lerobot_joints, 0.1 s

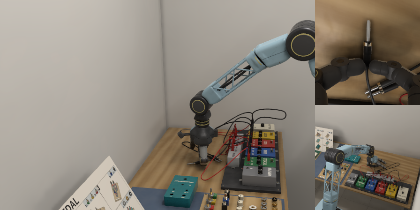R joints -15 32 -18 99 3 47 63, 752 -18 14, 6 -13 -99, 41 -90 14, 5, tips 0 -16 158, 30 118 162, 0 13 160, -30 119 162. Torso joints 320. Base. Camera 241 1500 722, 41 -87 -27, -91 -41 -5
{"j1.pos": -15.1, "j2.pos": 31.7, "j3.pos": -18.3, "j4.pos": 98.9, "j5.pos": 3.1, "j6.pos": 47.0, "j7.pos": 63.0, "grip.pos": 3, "thumb_x.pos": 0.0, "thumb_y.pos": -15.6, "thumb_z.pos": 158.1, "index_x.pos": 30.3, "index_y.pos": 118.3, "index_z.pos": 162.3, "middle_x.pos": 0.0, "middle_y.pos": 12.5, "middle_z.pos": 160.0, "ring_x.pos": -30.3, "ring_y.pos": 118.8, "ring_z.pos": 162.2, "t1.pos": 319.5, "forward.pos": 0.0, "left.pos": 0.0, "turn_left.pos": 0.0}

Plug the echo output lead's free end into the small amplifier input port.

{"j1.pos": -15.1, "j2.pos": 31.7, "j3.pos": -18.4, "j4.pos": 98.9, "j5.pos": 3.1, "j6.pos": 47.0, "j7.pos": 63.0, "grip.pos": 0, "thumb_x.pos": 0.0, "thumb_y.pos": -10.0, "thumb_z.pos": 154.6, "index_x.pos": 30.3, "index_y.pos": 110.2, "index_z.pos": 168.3, "middle_x.pos": 0.0, "middle_y.pos": 3.2, "middle_z.pos": 154.7, "ring_x.pos": -30.3, "ring_y.pos": 110.7, "ring_z.pos": 168.2, "t1.pos": 319.5, "forward.pos": 0.0, "left.pos": 0.0, "turn_left.pos": 0.0}
